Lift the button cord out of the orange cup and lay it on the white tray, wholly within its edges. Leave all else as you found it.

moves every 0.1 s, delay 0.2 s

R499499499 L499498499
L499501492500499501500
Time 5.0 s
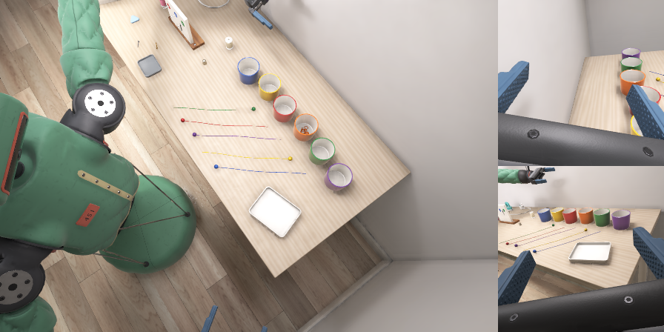C572 R494691221535507594594496466110e381755122 L526687435569507428431537438110e365654482

L499505481501497503481
L499509469502495506500
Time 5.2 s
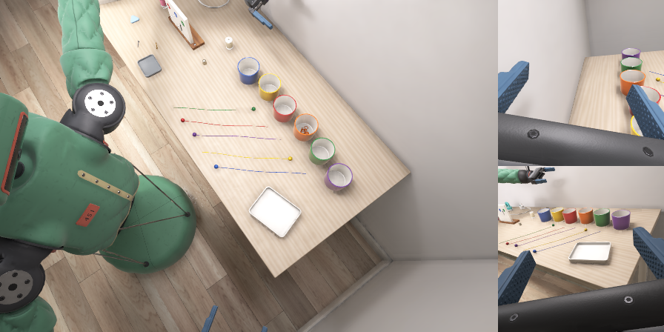C572 R494691221535507594594496466110e381755122 L526687435569507428431537437110e365654482

L500512459503492509470
L500514452504491510500
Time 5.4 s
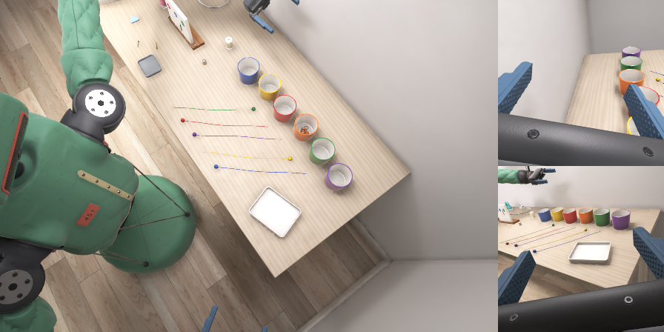C572 R494691221535507594594496466110e381755122 L526689430571510430432535436093e365653482

L500515450504490511483
L500514451504489512500
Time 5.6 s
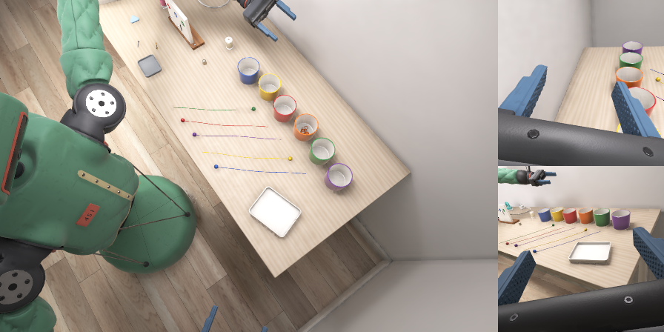C572 R494691221535507594594496466110e381755122 L527693417575519437434531431074e367649481

L500514451504489512483
L500513451505489512500
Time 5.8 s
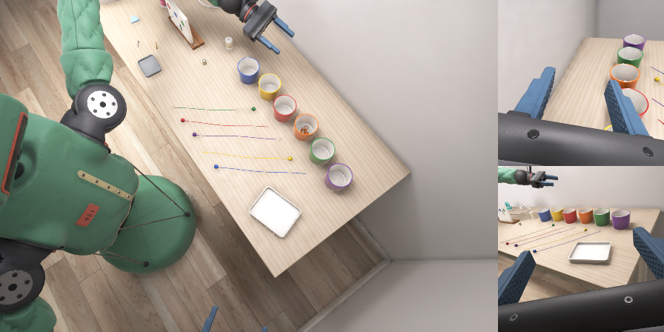C572 R494691221535507594594496466110e381755122 L527696409577525442437528428057e369647481

L501513452506489512500e545465486
L502512454506490513485e550478490
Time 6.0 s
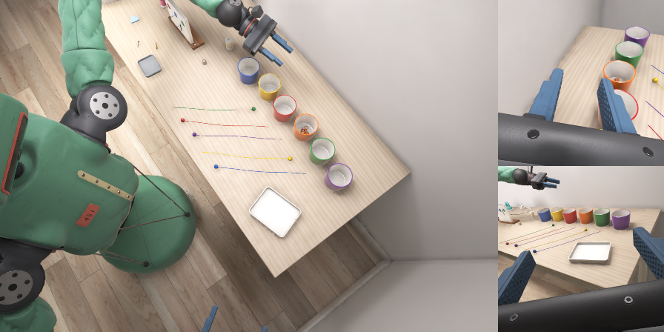C572 R494691221535507594594496466110e381755122 L527699398579534449440525424040e374641479

L502513455506489513500e555500499
L502512461506490511497e556520507
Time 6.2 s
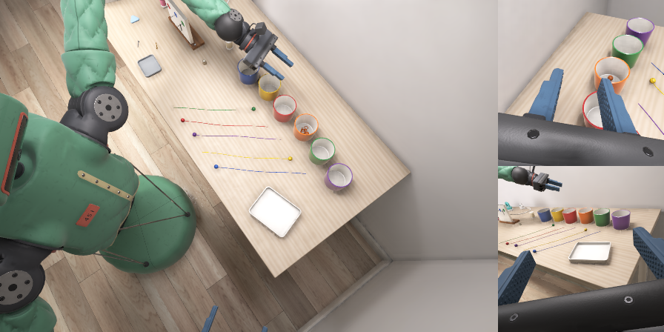C572 R494691221535507594594496466110e381755122 L528702388580544458445523420029e383633476

R498498501 L501510467505492510500e554524506
L502508474505493508500
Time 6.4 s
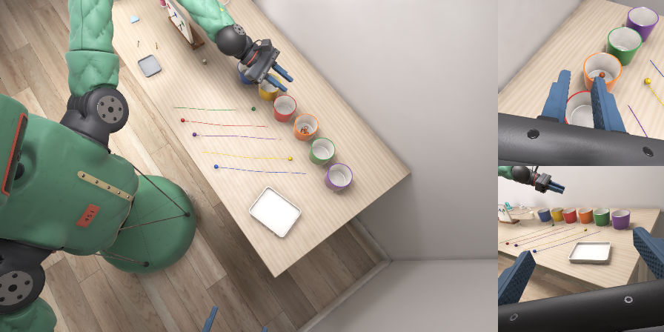C572 R494691221535507594594496466110e381755122 L529705378578553467449522417022e394632475

L502507476505494507500
L502507479504494507500
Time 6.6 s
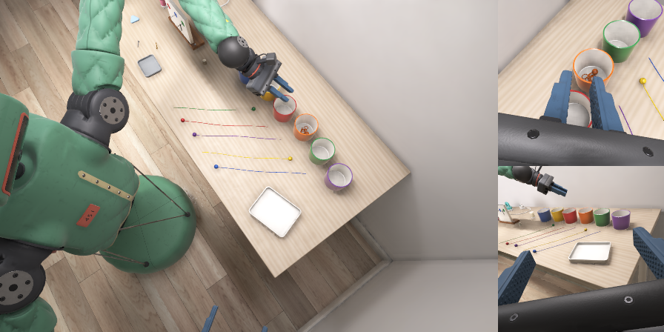C572 R494691222535507594594496466110e381755122 L530708372575560473453521415022e405637477

L502507482503495506500
L503507484503495505500e540502489
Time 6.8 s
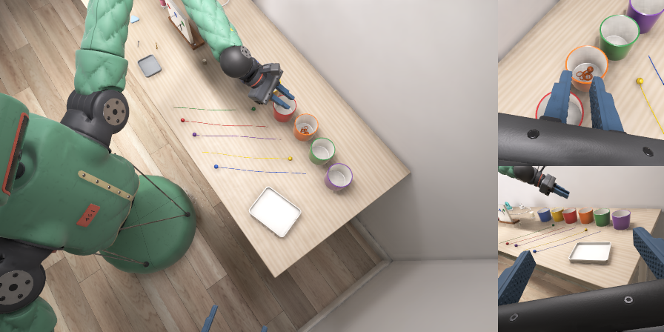C572 R494691221535507594594496466110e381755122 L530710367573565479455522413022e414638476

L503507484504495505500
L505509485504495506500e536468469
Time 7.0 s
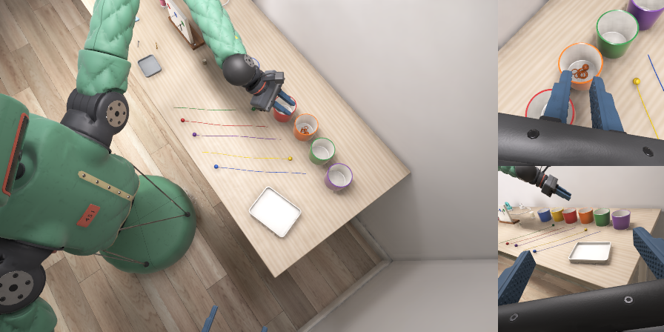C572 R494691221535507594594496466110e381755122 L531712363571569483458522412022e422639474

L507511485505495507500e535450456
L507512487504496506500e532458458
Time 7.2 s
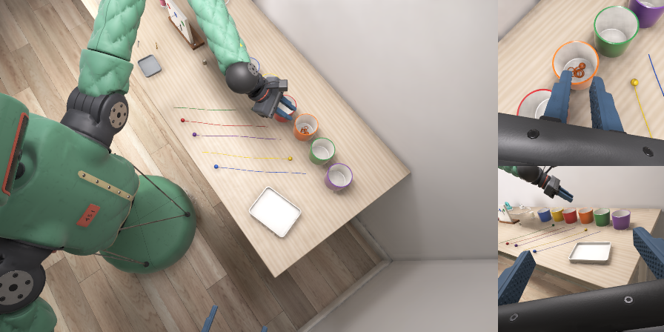C572 R494691222535507594594496466110e381755122 L532714360568572488460523411022e430638471

L507511492504496505500e529474468
L505509498503497504500
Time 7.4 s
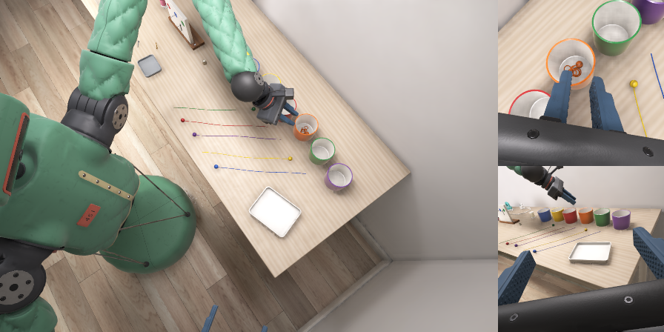C572 R494691221535507594594496466110e381755122 L534717357565576494463525411022e437627462

L502504500
hold
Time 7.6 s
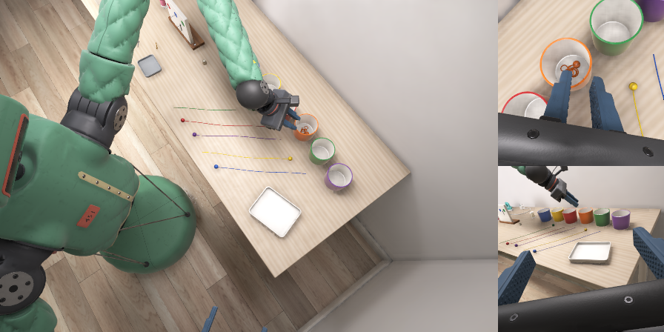C572 R494691221535507594594496466110e381755122 L536719355562578498464526410022e442621456

hold
L499498501
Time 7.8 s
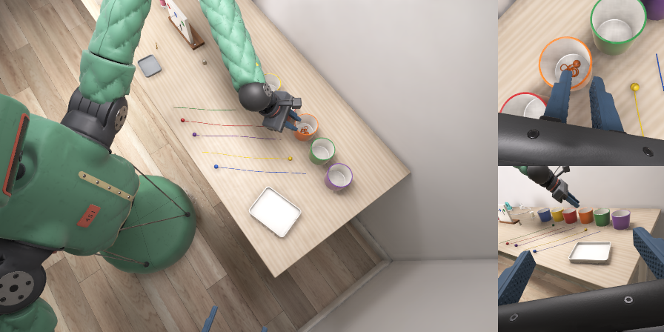C572 R494691221535507594594496466110e380755122 L536720355561579499465526410022e444620453

hold
hold
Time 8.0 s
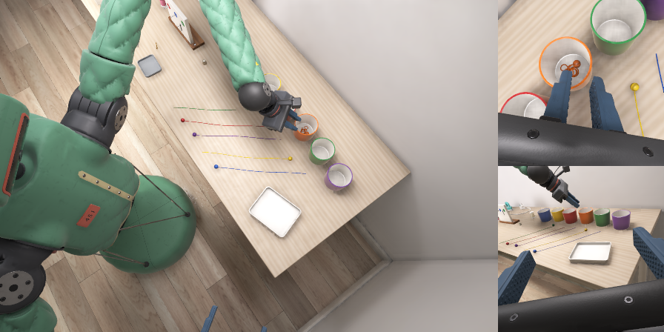C572 R494691221535507594594496465110e380755122 L536720355561579498464526410022e444620453

R499499500 L498498501
L498497501
hold
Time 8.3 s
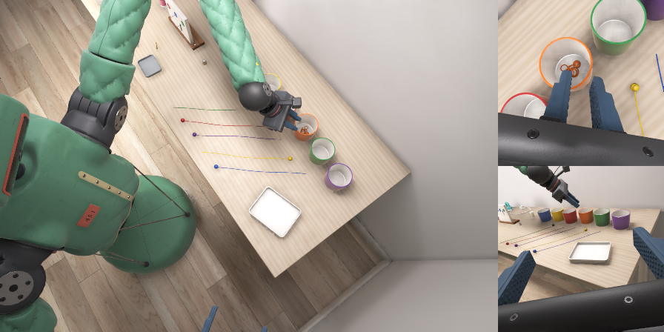C572 R494691221535507594594496466110e380755122 L536720355561579498465526410022e444620453

hold
hold
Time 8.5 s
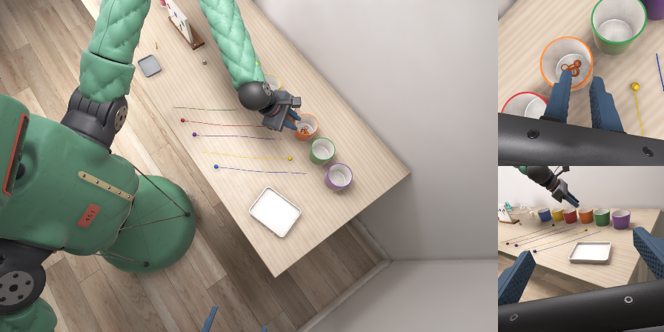C572 R494691221535507594594496466110e380755122 L536720356562579498465526410022e443620454

L503501503500501503500
L507503506500503507500
L511506508500505510500
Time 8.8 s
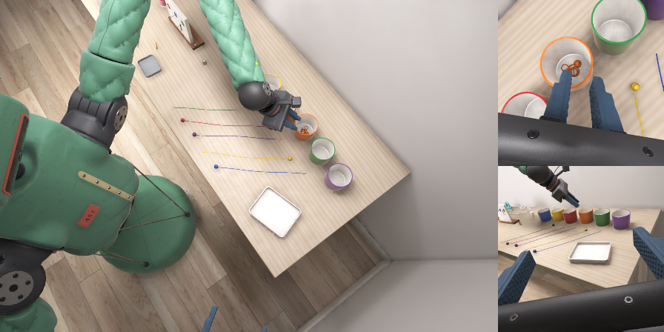C572 R494691221535507594594496466110e381755122 L536720356561579498465526410022e444620454

L514509509500507513500
L514513509499507514500
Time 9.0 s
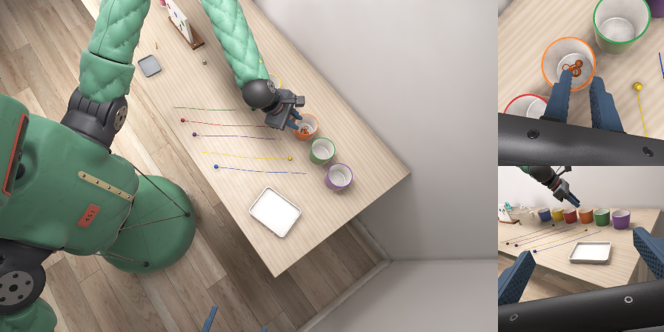C572 R494691221535507594594496466110e380755122 L538721357557582497462524411022e444619453

L513515507499507514500
L509518503499508515500
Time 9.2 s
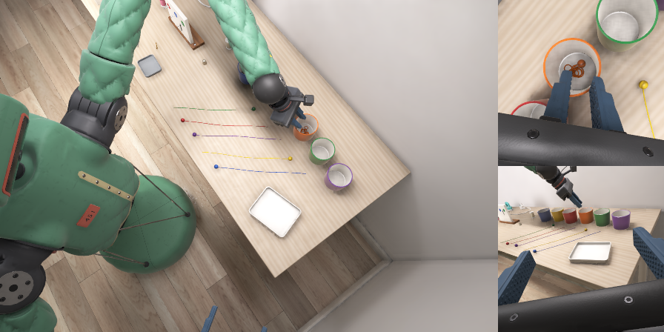C572 R494691221535507594594496466110e380755122 L541723359549587495455520413022e445619452

L505519499500508515500
L502519498500507513500
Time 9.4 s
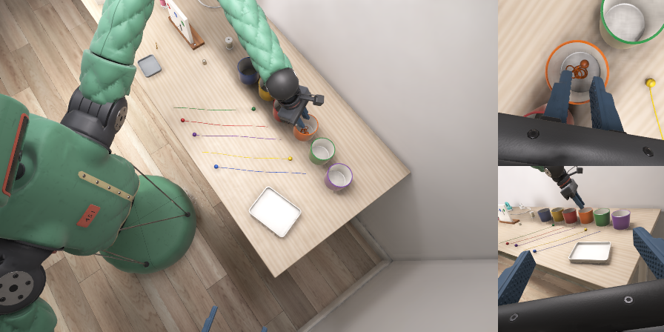C572 R494691221535507594594496466110e380755122 L544727360539592492449514415022e448622452

L502518498500506512500
L502518498500504508500
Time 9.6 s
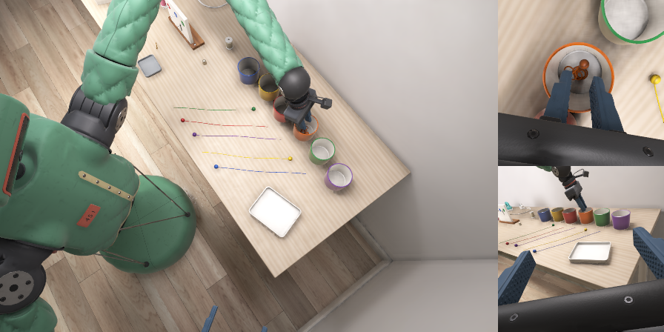C572 R494691221535507594594496466110e380755122 L546731360528596490442508419022e453625451

L502517498e518505490
L501515498e515502490
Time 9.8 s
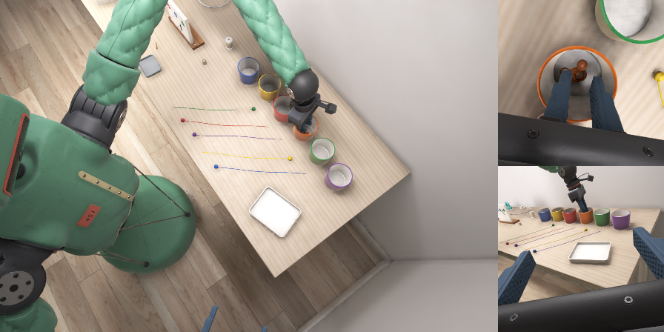C572 R494691221535507594594496466110e380755122 L546736360518598488438502422022e458628451

L500511498500500500500e513502491
L500509498e512503492
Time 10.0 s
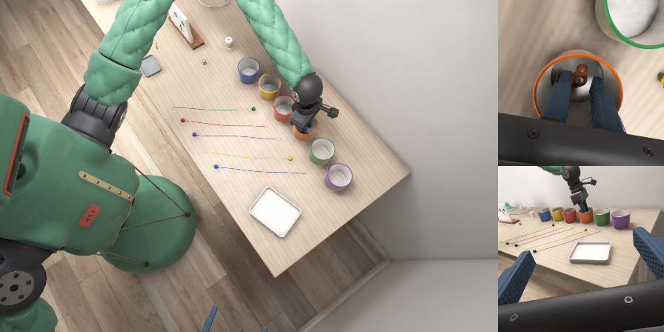C572 R494691221535507594594496466110e380755122 L547741359515598488437500422022e462630449

L501508499e511503493
hold
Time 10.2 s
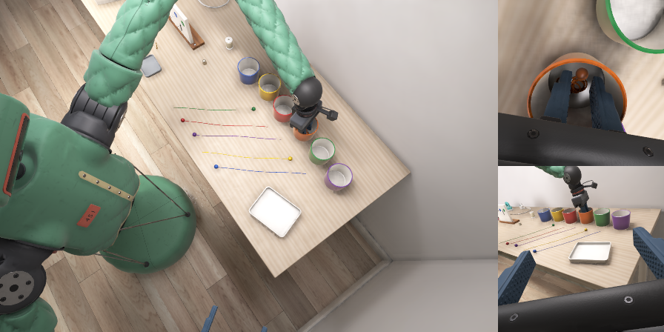C572 R494691221535507594594496466110e380755122 L547743359515598488437500422022e462630448

hold
L498500500500500500478
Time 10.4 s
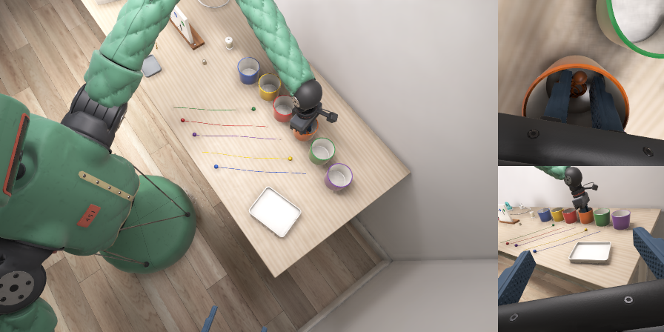C572 R494691221535507594594496466110e380755122 L548745359515598488437500423022e464630447

hold
hold
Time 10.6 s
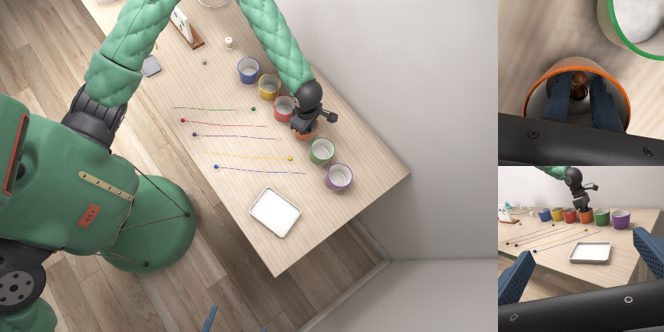C572 R494691221535507594594496466110e380755122 L548745359515598488437500423022e464630447

hold
hold
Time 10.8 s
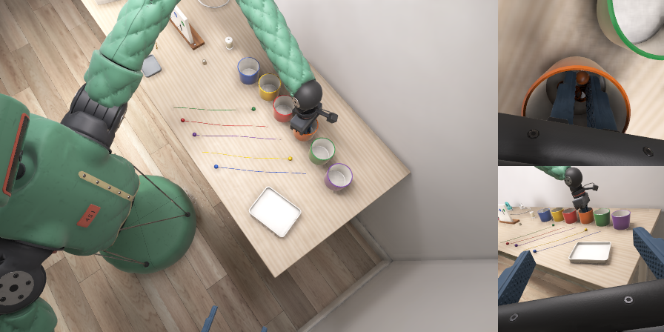C572 R494691221535507594594496466110e380755122 L548745359515598488437500423013e464630447

hold
L498494501
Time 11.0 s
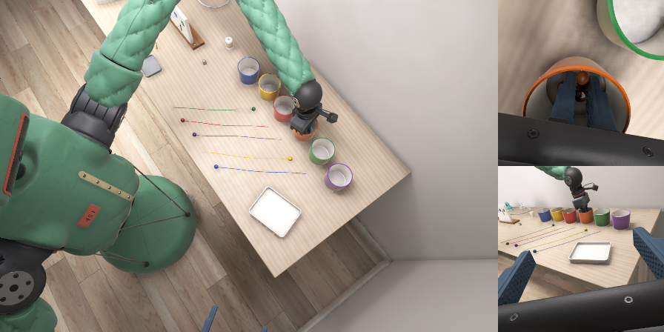C572 R494691221535507594594496466110e380755122 L548745359515598488437500423013e464630447

L497487502
L495474503
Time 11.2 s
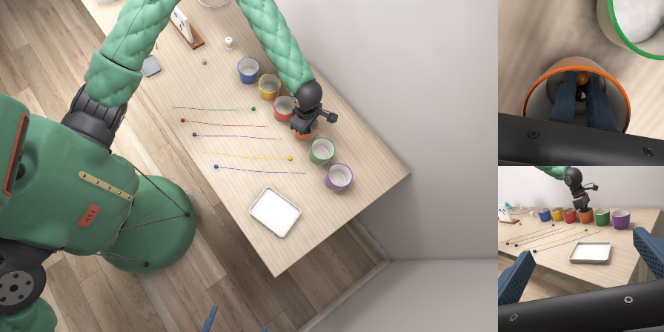C572 R494691221535507594594496466110e380755122 L548745359515598488437500423012e463630448

L493462504500500499500e486492506
L492452505499498497500e479489508
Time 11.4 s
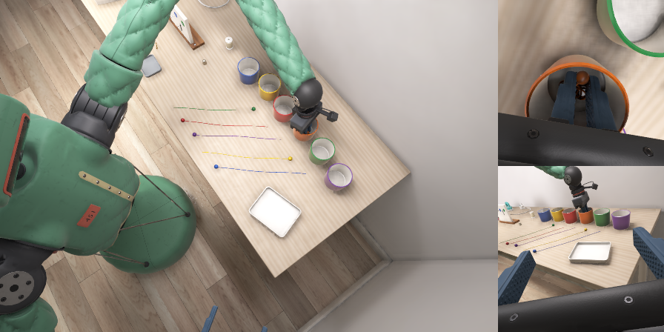C572 R494691221535507594594496466110e380755122 L547743359515598488437500422012e462630448

L493447504498495494500e474488509
L495445503498494491500e473488509
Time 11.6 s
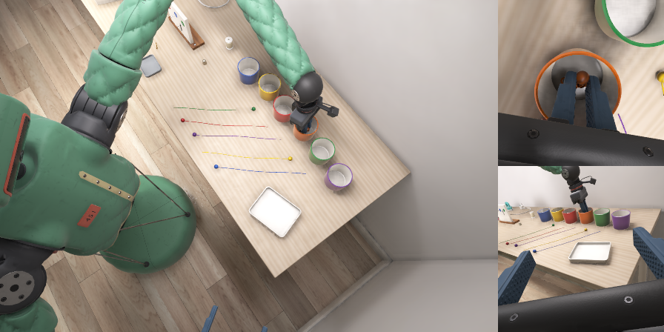C572 R494691221535507594594496466110e380755122 L546735360515598488437500423012e458629451

L497445502497493490500e475487506
L499447500497492490500
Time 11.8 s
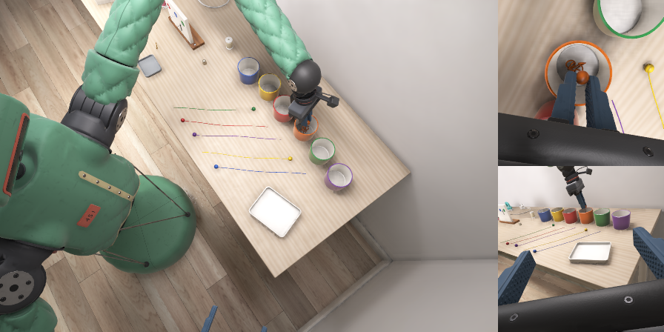C572 R494691221535507594594496466110e380755122 L545724361520597487440502420012e451627454

L499447499497492489500
L500447499497493489500e479486500
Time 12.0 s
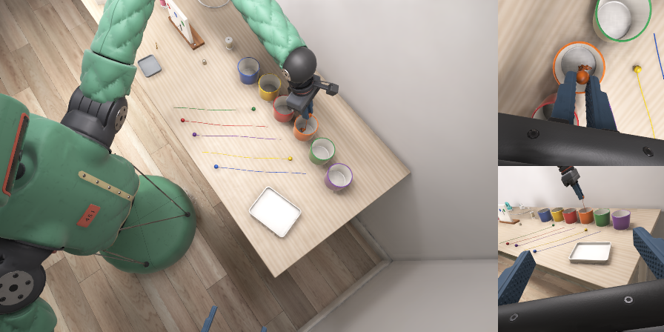C572 R494691221535507594594496466110e380755122 L544712361528595486444504417012e444624456

L500446500497493489500e480484497
L499445500497493489500e481484496
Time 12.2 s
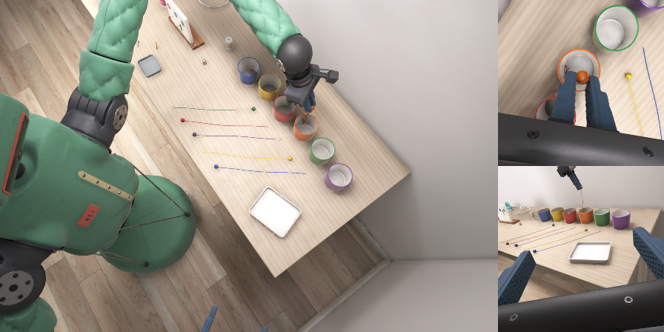C572 R494691221535507594594496466110e380755122 L544698361539591486451507413012e435620458

L499445499497493489500e481484495
L498446496497493490500e484483492
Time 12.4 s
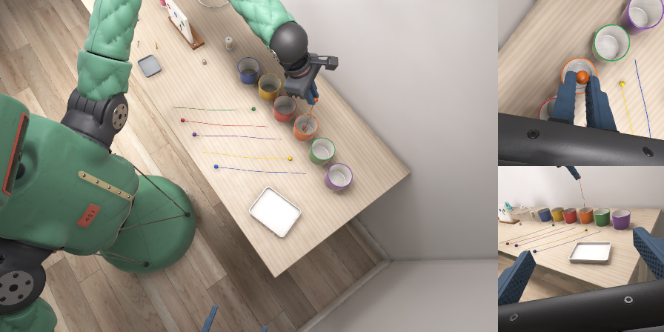C572 R494691221535507594594496466110e380755122 L545690361545588486455509411012e432618458

L497446492497495492500e487482490
L495450487497499495500e494485490
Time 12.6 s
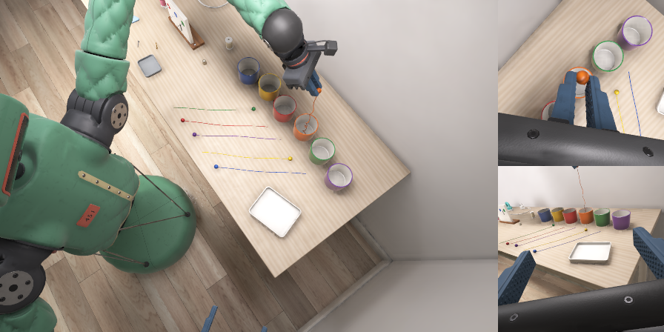C572 R494691221535507594594496466110e380755122 L545678361552584486460510409012e427615458

L493458483498502499500e501488490
L490467476498504501500e505488488
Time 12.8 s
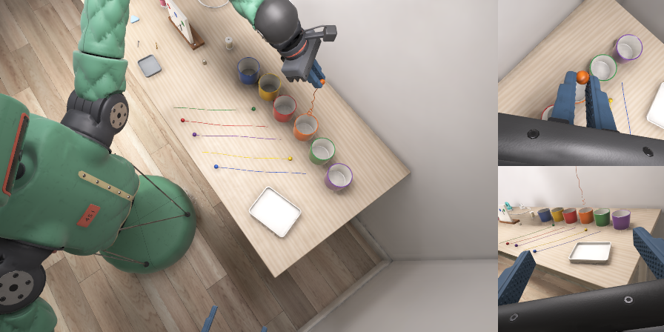C572 R494691221535507594594496466110e381755122 L544664359559580486465510407012e422611456

L488477470498505501500e508488486
L485488464498505501500e510486484
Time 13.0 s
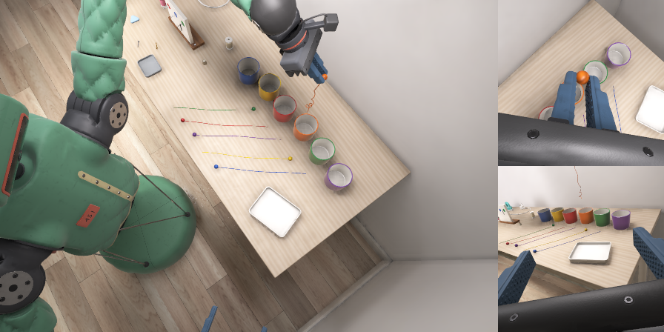C572 R494691221535507594594496466110e381755122 L543657356559579485464509407012e422610455

L483494459498504501500e512484481
L481497454497504501500
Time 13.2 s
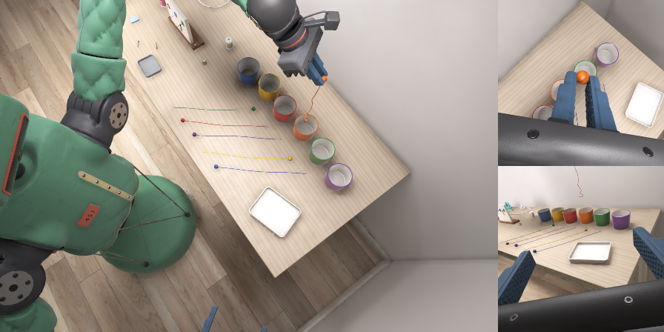C572 R494691221535507594594496466110e381755122 L541652350558580482461507408012e422607452

L480499451497505501500e524493482
L480499449498505501500e526492480
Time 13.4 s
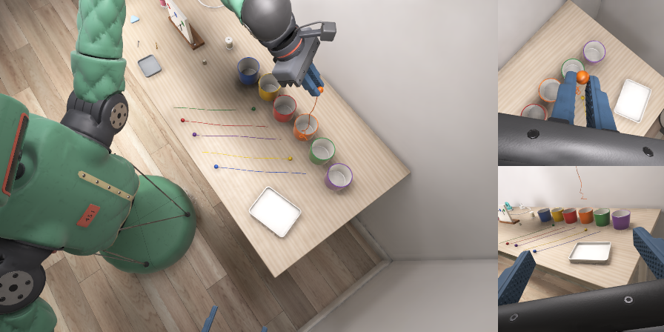C572 R494691221535507594594496466110e381755122 L537651341556580479458506410012e424603449

L480500450498505501500e528493479
L479499450497505501500e529495479
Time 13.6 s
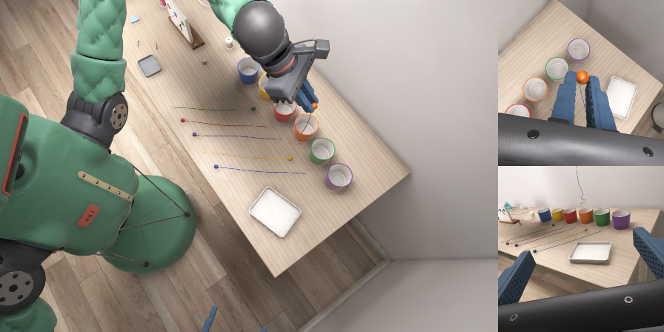C572 R494691221535507594594496466110e381755122 L533651330555580476455504411012e427601445

L481499454497504501500e531499481
L483503459497504501500e532502482
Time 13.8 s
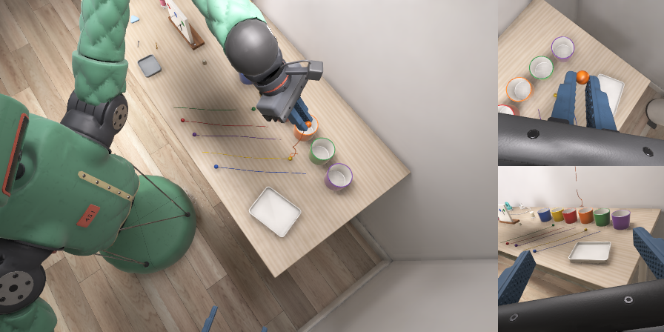C572 R494691221535507594594496466110e381755122 L528651316553580472451502413012e434599439

L486510465497505501500
L488519472497505501500
